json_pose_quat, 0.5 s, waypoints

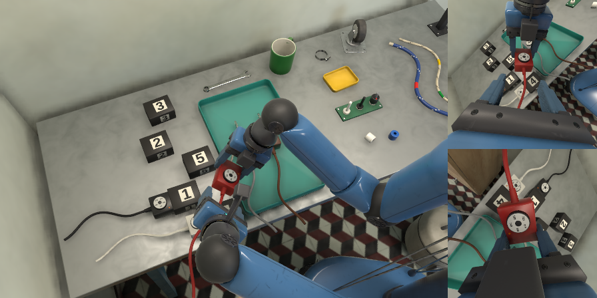R 390 -485 165, 45 -8 -89, 69 -60 40, 55. L 456 -377 244, -26 -63 -73, -58 71 -41, 68. Camera 555 -101 1033, -17 -44 -88, -93 37 0
{"right": {"position": [0.390, -0.485, 0.165], "rotation": [0.137, 0.874, 0.427, 0.189], "gripper": 0.055}, "left": {"position": [0.456, -0.377, 0.244], "rotation": [0.225, 0.251, -0.896, 0.290], "gripper": 0.068}}

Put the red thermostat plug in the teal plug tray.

{"right": {"position": [0.266, -0.621, 0.122], "rotation": [0.078, 0.792, 0.603, 0.059], "gripper": 0.045}, "left": {"position": [0.438, -0.382, 0.256], "rotation": [0.271, 0.225, -0.892, 0.283]}}
